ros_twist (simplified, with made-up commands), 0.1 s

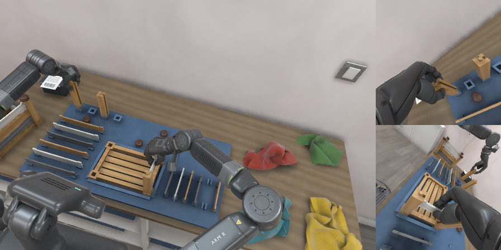R 457 -88 148, 1 4 -100, 7 100 5, 1, tips 15 38 125, 24 53 127, 6 55 125, -10 43 56, -22 42 51. L 694 368 186, 0 0 -100, -100 1 0, 24, tips 15 -25 124, 24 -64 125, 6 -64 125, -9 -40 58, -21 -40 53. Base. Camera -29 -242 1003, 64 7 -77, 24 -96 11

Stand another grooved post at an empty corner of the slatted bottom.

right_twist: {linear: {x: -0.002, y: -0.001, z: -0.164}, angular: {x: 0.00, y: 0.00, z: 0.00}}
right_gripper: {position: 0.001}
right_thumb: {thumb_x: 0.000, thumb_y: 0.000, thumb_z: 0.000}
right_index: {index_x: 0.000, index_y: 0.000, index_z: 0.000}
right_middle: {middle_x: 0.000, middle_y: 0.000, middle_z: 0.000}
right_ring: {ring_x: 0.000, ring_y: 0.000, ring_z: 0.000}
right_little: {little_x: 0.000, little_y: 0.000, little_z: 0.000}
left_twist: {linear: {x: -0.146, y: -0.111, z: 0.086}, angular: {x: 0.00, y: 0.04, z: 0.00}}
left_gripper: {position: 0.009}
left_thumb: {thumb_x: 0.000, thumb_y: 0.000, thumb_z: 0.000}
left_index: {index_x: 0.000, index_y: 0.000, index_z: 0.000}
left_middle: {middle_x: 0.000, middle_y: 0.000, middle_z: 0.000}
left_ring: {ring_x: 0.000, ring_y: 0.000, ring_z: 0.000}
left_little: {little_x: 0.000, little_y: 0.000, little_z: 0.000}
cmd_vel: {linear: {x: 0.000, y: 0.000}, angular: {z: 0.00}}
